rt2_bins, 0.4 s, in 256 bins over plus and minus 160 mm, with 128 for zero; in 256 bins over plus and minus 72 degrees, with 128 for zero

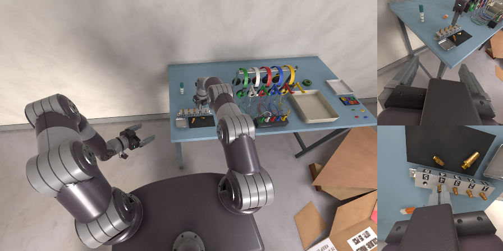R 627 -205 59, 9 0 -100, -31 95 -3, 7. L 444 137 149, 56 -69 -45, -79 -62 -3, 94. Camera 12 -12 838, 53 -10 -84, -18 -98 0

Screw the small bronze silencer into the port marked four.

0 128 128 128 123 130 187 195 128 128 128 128 128 128 0
